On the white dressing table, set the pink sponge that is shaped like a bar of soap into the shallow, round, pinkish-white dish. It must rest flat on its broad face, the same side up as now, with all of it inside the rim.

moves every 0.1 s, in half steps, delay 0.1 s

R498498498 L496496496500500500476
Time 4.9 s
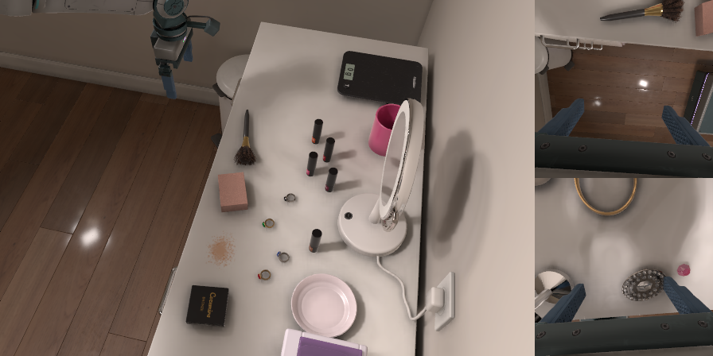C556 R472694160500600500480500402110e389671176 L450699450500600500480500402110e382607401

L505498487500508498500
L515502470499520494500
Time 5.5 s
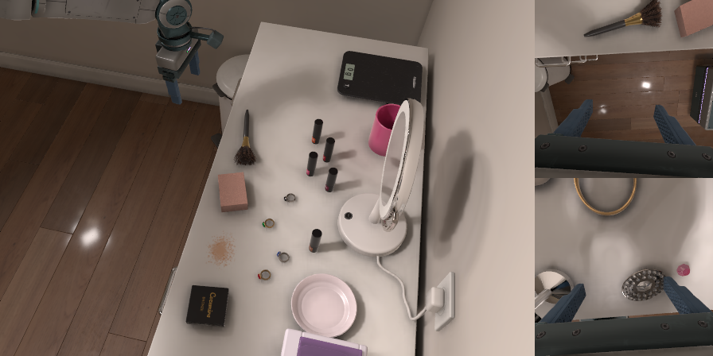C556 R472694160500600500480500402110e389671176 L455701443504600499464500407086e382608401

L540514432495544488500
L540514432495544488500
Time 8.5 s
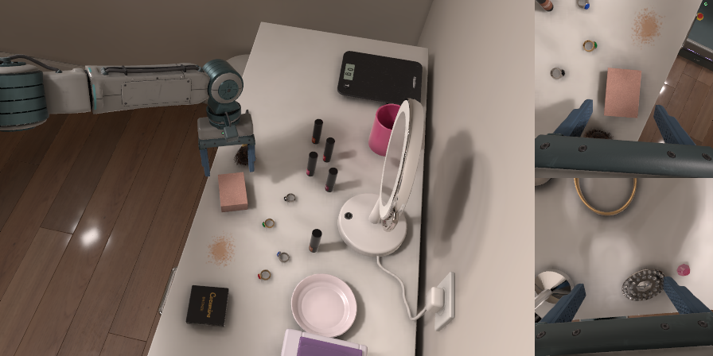C556 R472694160500600500480500402110e389671176 L480720400505595469401500485086e399640380

L504556474
L504564474
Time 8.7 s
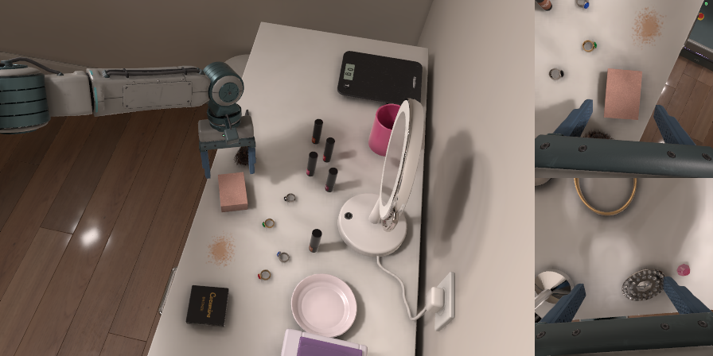C556 R472694160500600500480500402110e389671176 L481722399505595469401500485086e400642379

L504556476
L502544480
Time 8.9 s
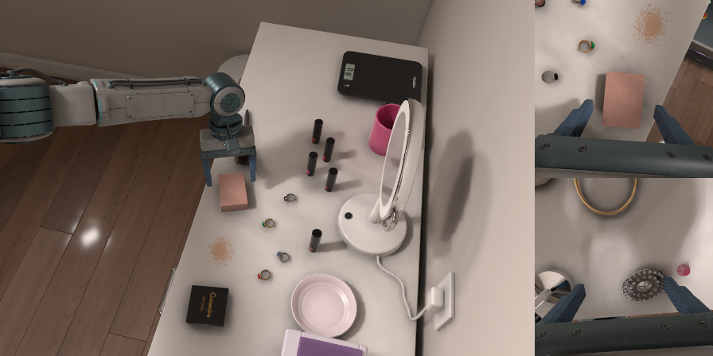C556 R472694160500600500480500402110e389671176 L481728397505595469401500485086e402644376

L501526488
hold
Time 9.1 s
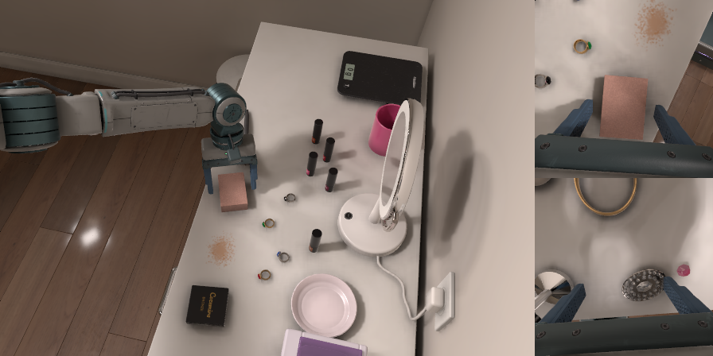C556 R472694160500600500480500402110e389671176 L482732395505595470401500485086e404646373

hold
L498496498500500500464
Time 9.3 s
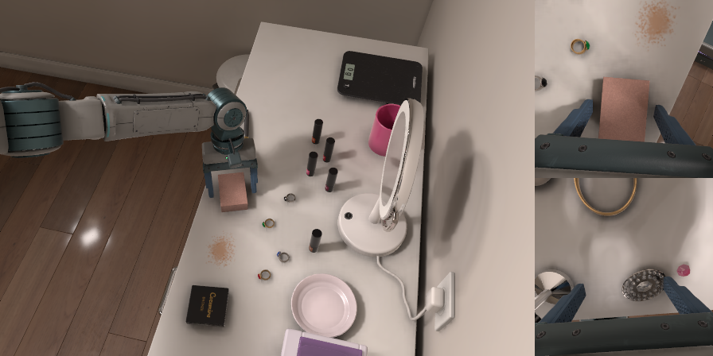C556 R472694160500600500480500402110e389671176 L482734395505595470401500485086e405647372

L498496498
hold
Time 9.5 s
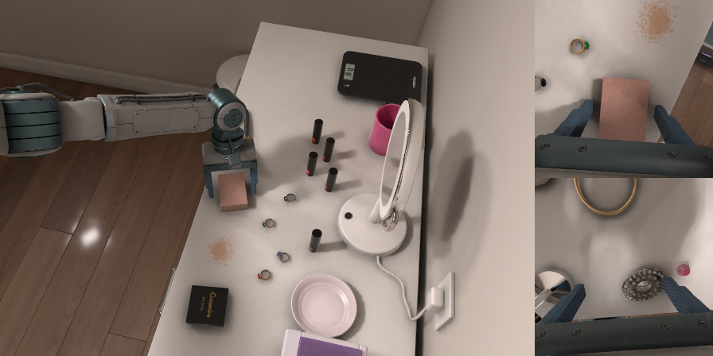C556 R472694160500600500480500402110e389671176 L482734395505595470401500485086e405647372

hold
hold
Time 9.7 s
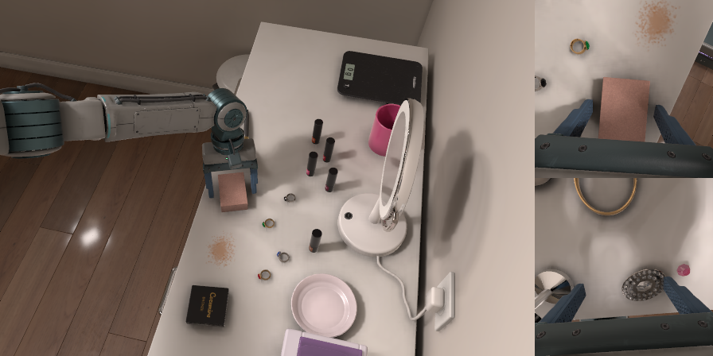C556 R472694160500600500480500402110e389671176 L482734394505595469401500485085e405647371

hold
hold
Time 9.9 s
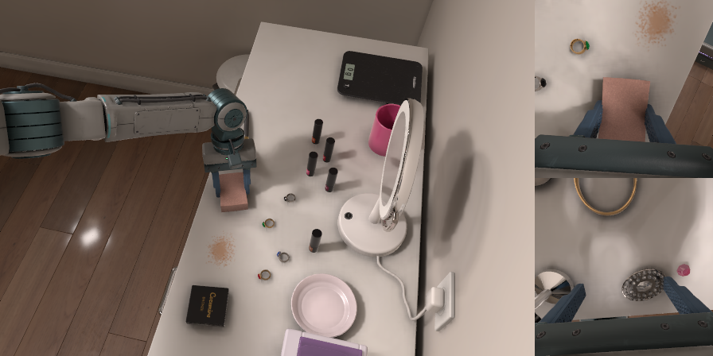C556 R472694160500600500480500402110e389671176 L482734394505595469401500485052e405647371

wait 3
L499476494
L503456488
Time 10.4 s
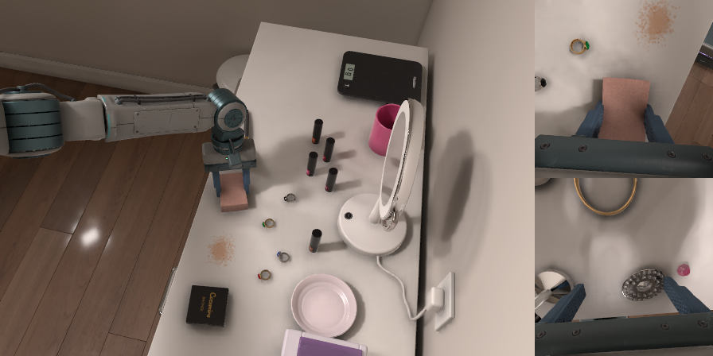C556 R472694160500600500480500402110e389671176 L482734394505595469401500485051e405647371

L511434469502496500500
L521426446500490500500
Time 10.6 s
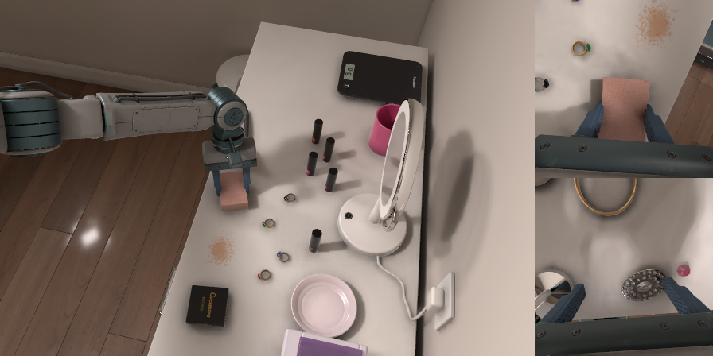C556 R472694160500600500480500402110e389671176 L482732394505595470401500485051e403646373

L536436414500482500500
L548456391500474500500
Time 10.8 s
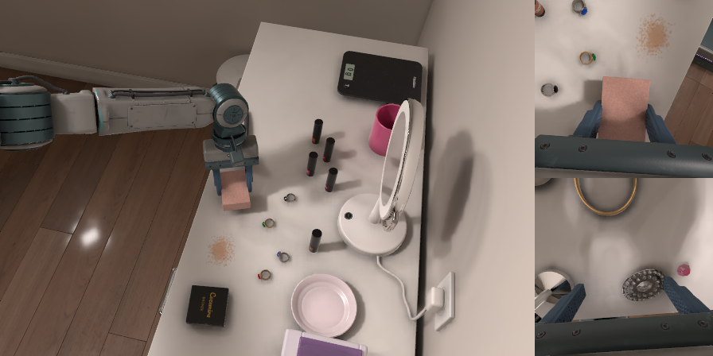C556 R472694160500600500480500402110e389671176 L483728392505595470401500484055e400646375

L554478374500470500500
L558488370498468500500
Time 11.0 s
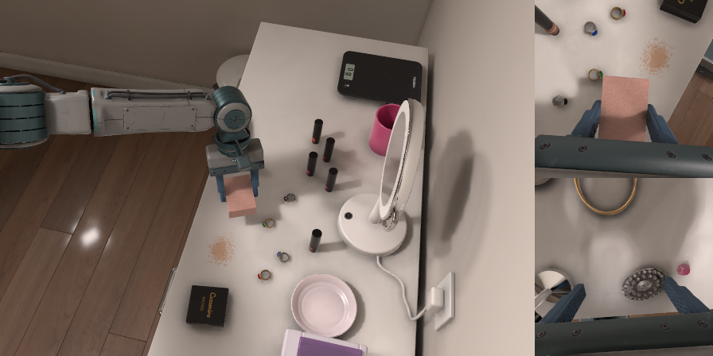C556 R472694160500600500480500402110e389671176 L487722383507595471403500477059e399647375

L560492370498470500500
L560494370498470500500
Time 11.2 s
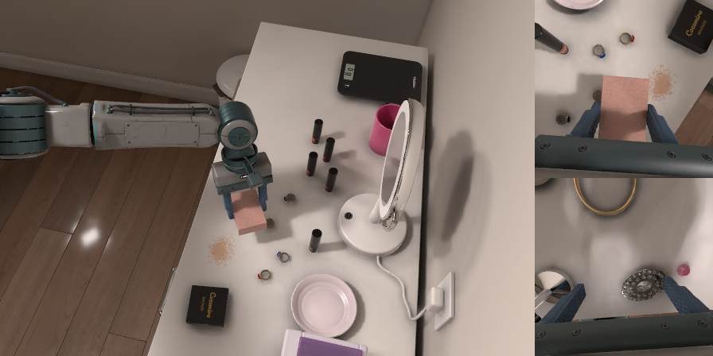C556 R472694160500600500480500402110e389671176 L492721372509595472405500468060e400650371

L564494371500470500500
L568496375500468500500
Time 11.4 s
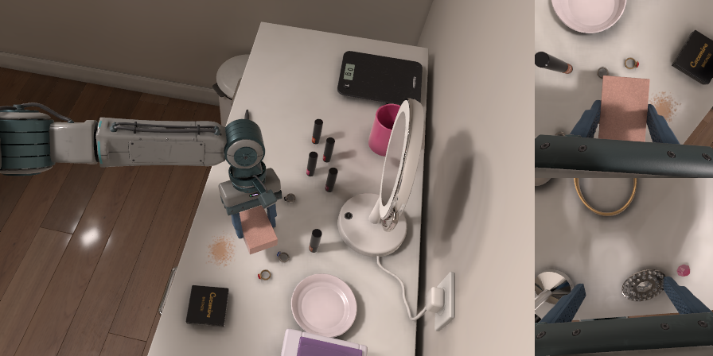C556 R472694160500600500480500402110e389671176 L497721362512595472408499461060e402654366

L581496384500468498500
L592496395500468498500
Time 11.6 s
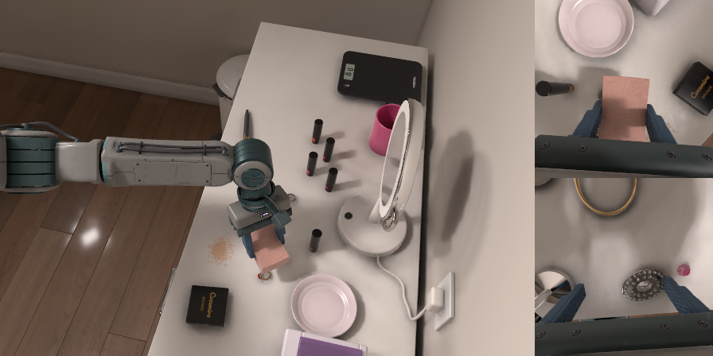C556 R472694160500600500480500402110e389671176 L503721352514595473412499453052e405657359

L602498412500470498500
L603498426500472500500
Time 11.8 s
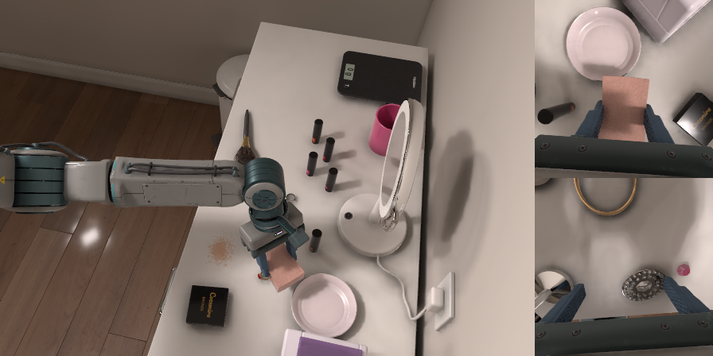C556 R472694160500600500480500402110e389671176 L510721343517595474417500445051e410660351

L593500441502476500500
L576498453502482500500
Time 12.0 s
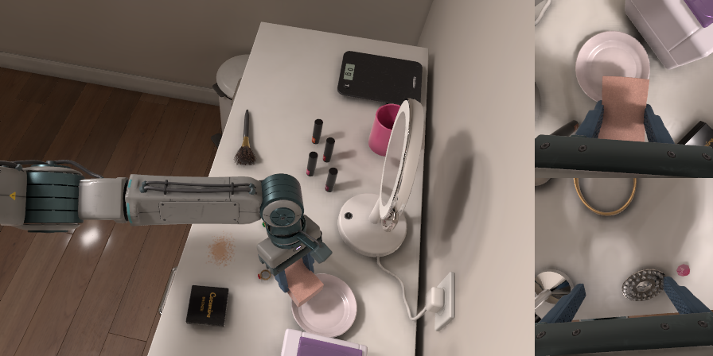C556 R472694160500600500480500402110e389671176 L516721338518595475420499440051e418659343

L545498470502488500500
hold
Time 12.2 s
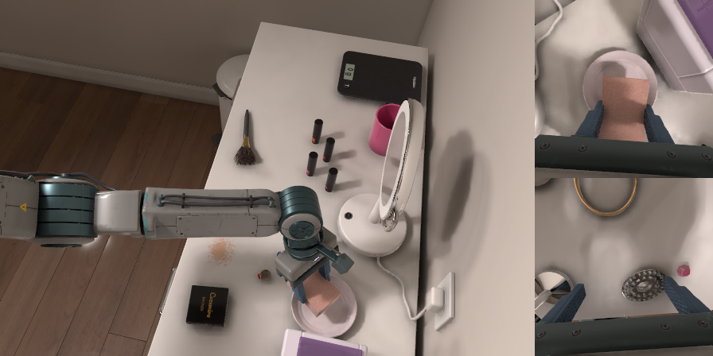C556 R472694160500600500480500402110e389671177 L526722333520595477425499434051e425658337

hold
L500496500
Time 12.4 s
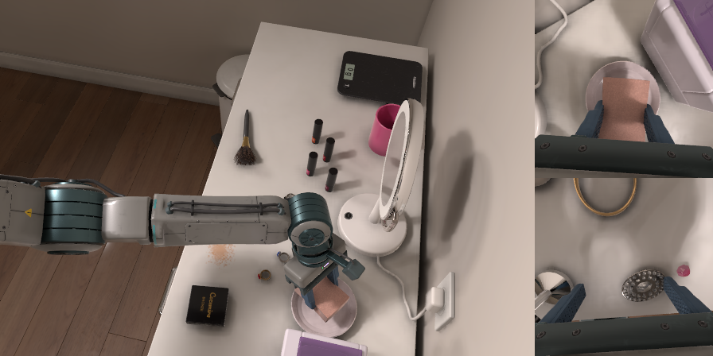C556 R472694159500600500480500402110e389671177 L528722331520595478427499432051e427657335

hold
hold
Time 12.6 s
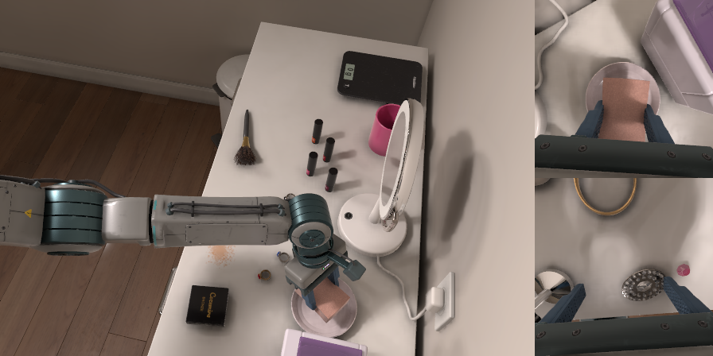C556 R472694160500600500480500402110e389671176 L528722331520595478427500432051e428656335

L498496498
L500504496
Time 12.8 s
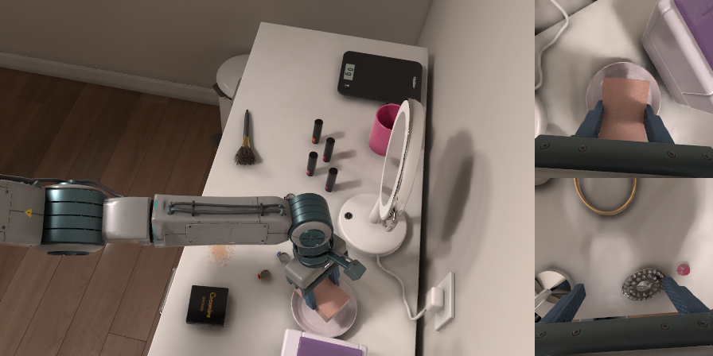C556 R472694160500600500480500402110e389671176 L529722331520595478427500432051e428656335

L503516492
L507532489500500498500
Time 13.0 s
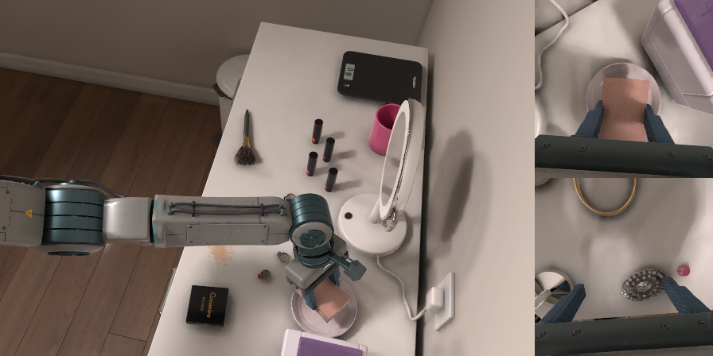C556 R472694159500600500480500402110e389671176 L529722331520595478427500432051e428656335

L507544489
L505546491
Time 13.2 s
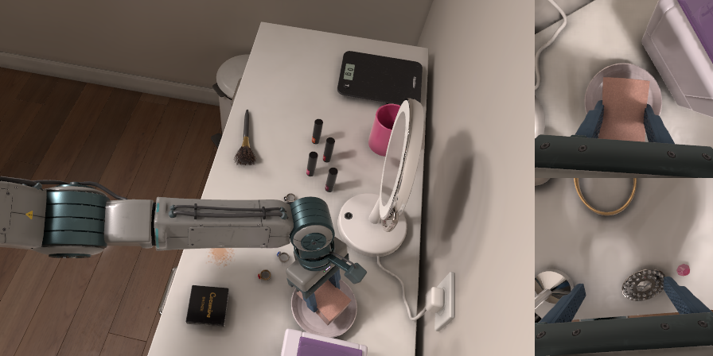C556 R472694160500600500480500402110e389671176 L529724330521595478427500432051e429656333

L501538494
L500526496500498498500
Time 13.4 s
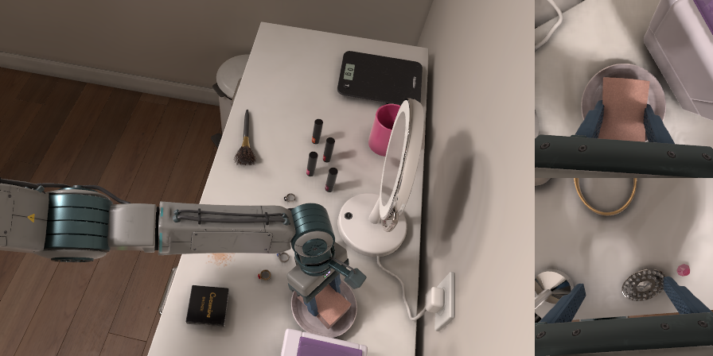C556 R472694160500600500480500402110e389671177 L530729330521595478427500432051e431655332

hold
hold
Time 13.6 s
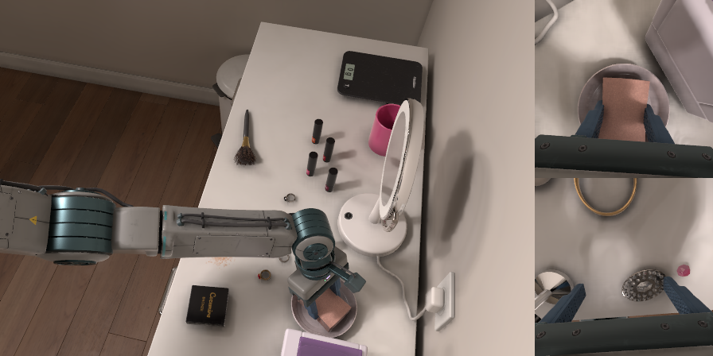C556 R472694160500600500480500402110e389671177 L530732329521595478427500432051e432655331

L498498498500500500500
hold
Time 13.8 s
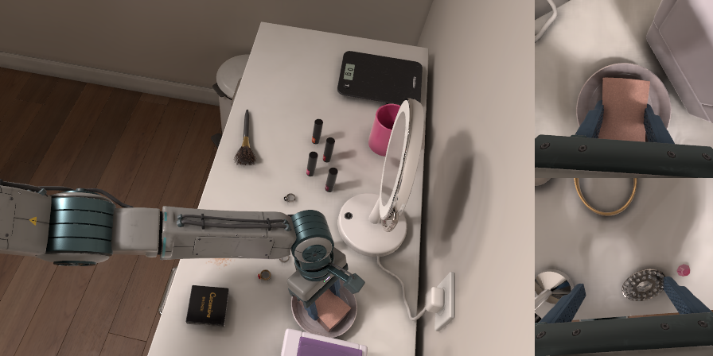C556 R472694160500600500480500402110e389671177 L530732329522595478428500431051e432655330

hold
hold
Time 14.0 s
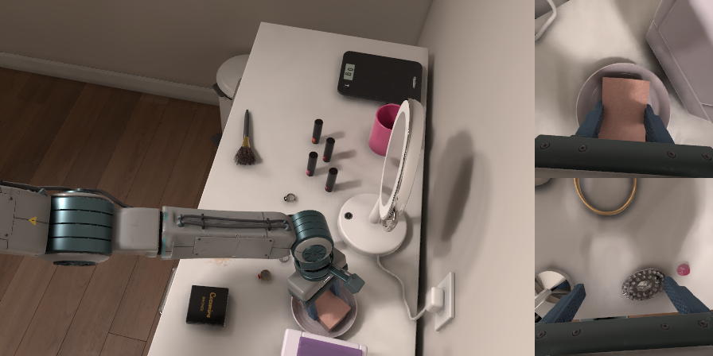C556 R472694160500600500480500402110e389671176 L530732329522595478427500431051e432655330

L498496500500500500522
hold
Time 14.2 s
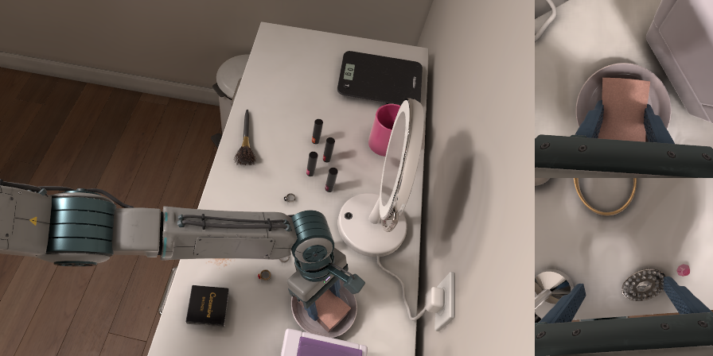C556 R472694160500600500480500402110e389671176 L530733329521595478427500431051e432654330

hold
hold
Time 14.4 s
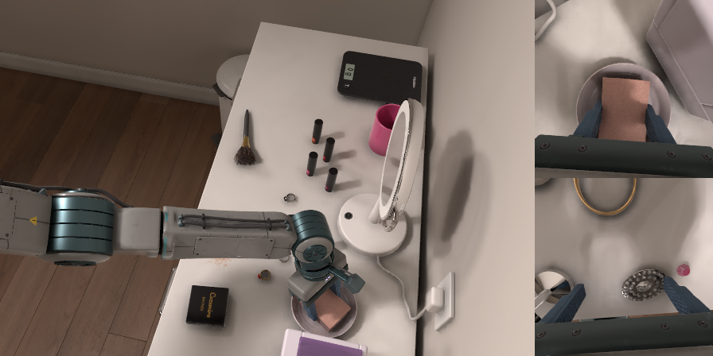C556 R472694160500600500480500402110e389671176 L530732329521595477427500431065e432654330

hold
hold
L496492498
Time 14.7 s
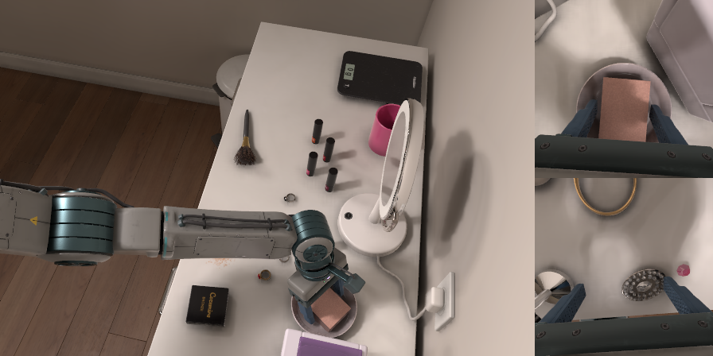C556 R472694160500600500480500402110e389671176 L531733329521595477427500431073e432654330

L492478503
L489458507500500500537
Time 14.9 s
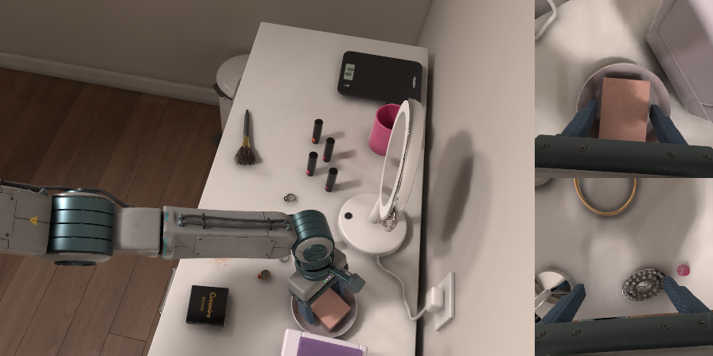C556 R472694160500600500480500402110e389671176 L530732329521595477427500431073e432654330

L481434516
L474416523
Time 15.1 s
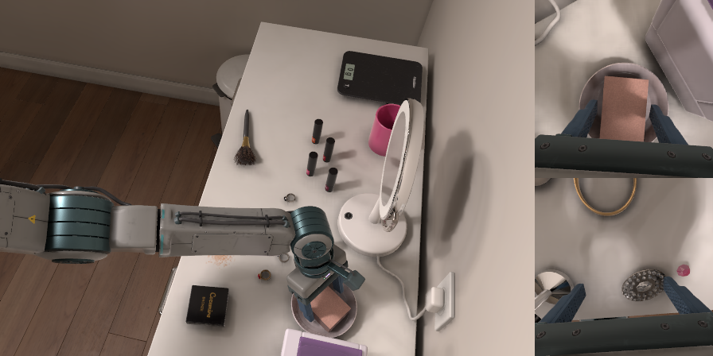C556 R472694160500600500480500402110e389671176 L530729330521595478427500431073e431655331

L465400531
L460394540
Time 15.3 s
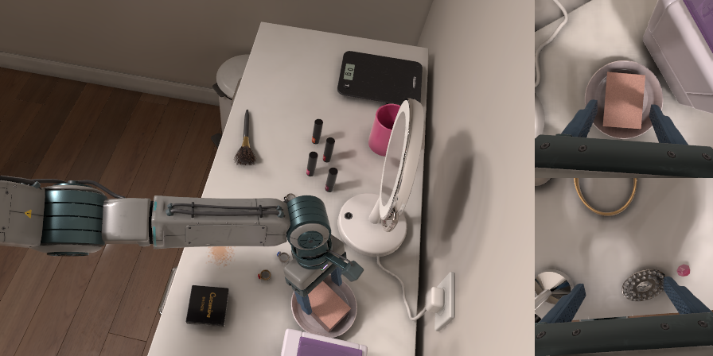C556 R472694160500600500480500402110e389671176 L529724331521595478427500431073e427657335

L458400540
L461414536
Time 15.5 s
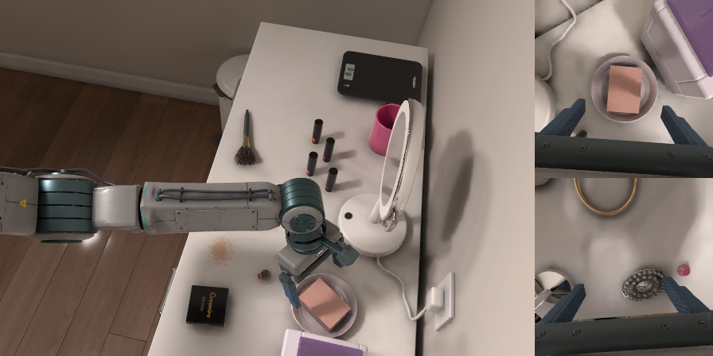C556 R472694160500600500480500402110e389671176 L525714335522595478428500431110e423657340

L472442525
hold
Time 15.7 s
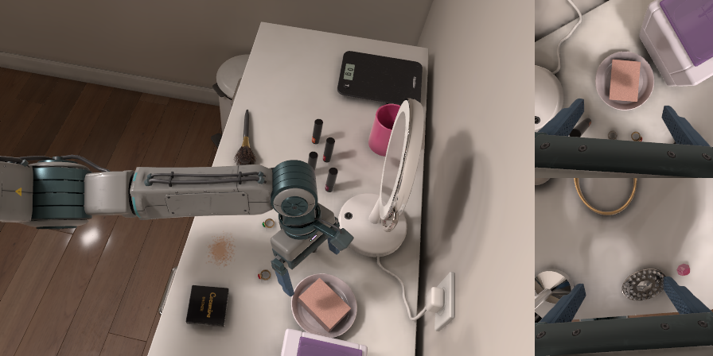C556 R472694160500600500480500402110e389671176 L522707338522595478428500431110e420657346

hold
hold
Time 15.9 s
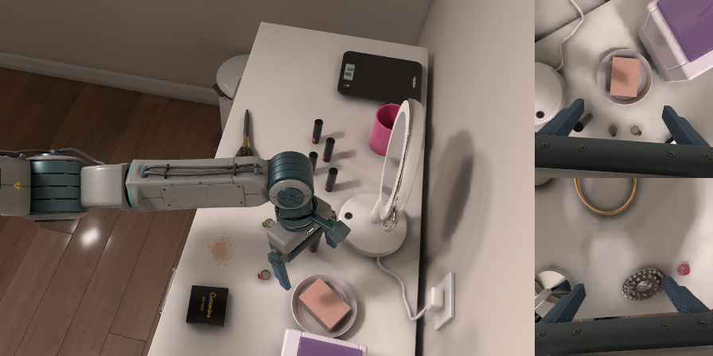C556 R472694160500600500480500402110e389671176 L521705339521595477427500431110e418657348

L498496498
hold
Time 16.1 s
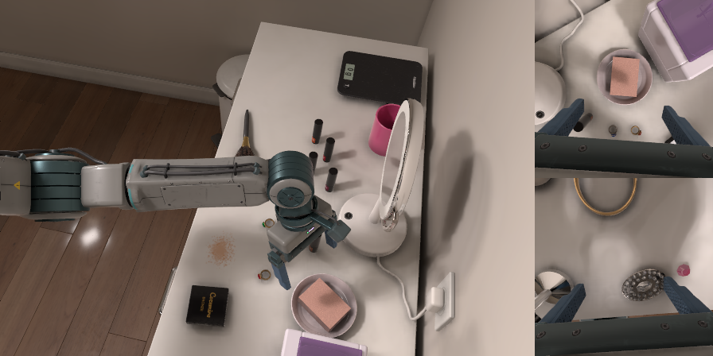C556 R472694160500600500480500402110e389671176 L521705339521595477427500431110e418657348

hold
hold
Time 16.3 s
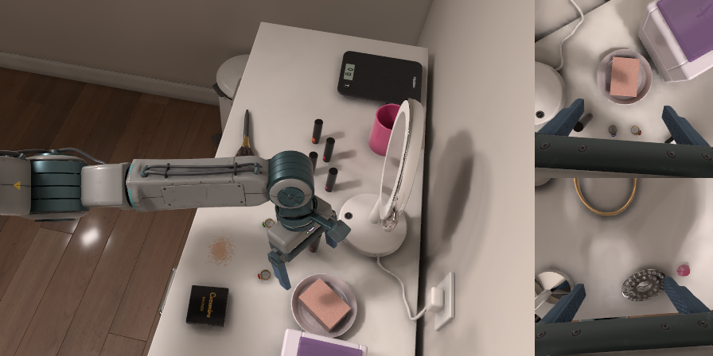C556 R472694160500600500480500402110e389671176 L521705339521595477427500431110e418656348

hold
hold
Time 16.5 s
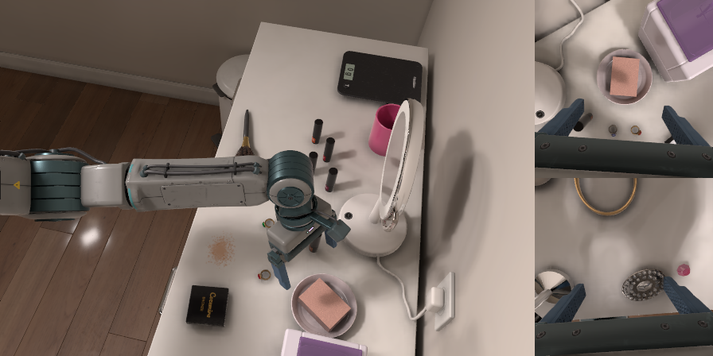C556 R472694160500600500480500402110e389671176 L521705339521595477427500431110e418656349

hold
hold
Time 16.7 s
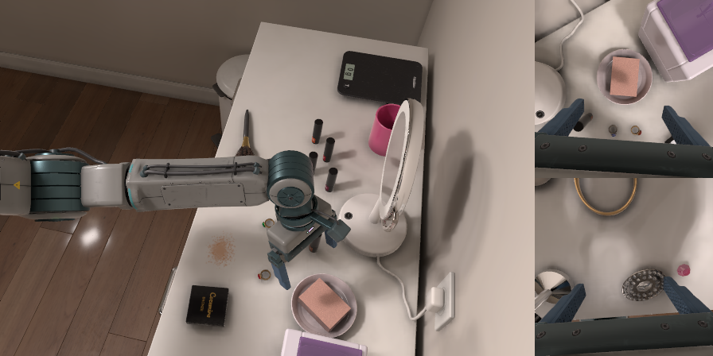C556 R472694160500600500480500402110e389671176 L521705339521595477427500431110e418656349

hold
